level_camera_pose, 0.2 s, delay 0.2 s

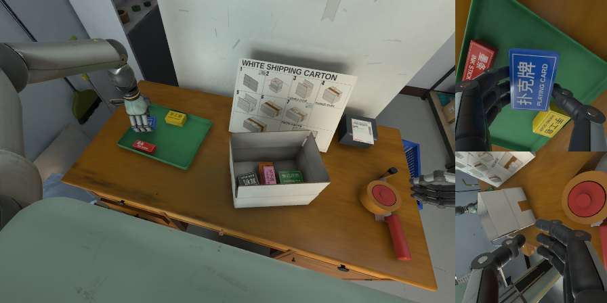R 512 497 208, -68 64 35, 57 77 -29, 15, tips 0 -18 145, 23 15 146, 0 15 147, -23 15 146. L -343 639 554, 0 100 0, -7 0 100, 53, tips 0 36 145, 23 -35 146, 0 -35 146, -23 -35 146. Base. Head 15 57. Camera 701, 0 84 54, 100 0 0
R628624302432564535557577471015t500500500i500500500m500500500r500500500 L414660388500600500493500600053t500500500i500500500m500500500r500500500 B500500500 E500500

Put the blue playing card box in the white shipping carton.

L420628385500600499551500586038t500483496i500509498m500509498r500510498 E499500
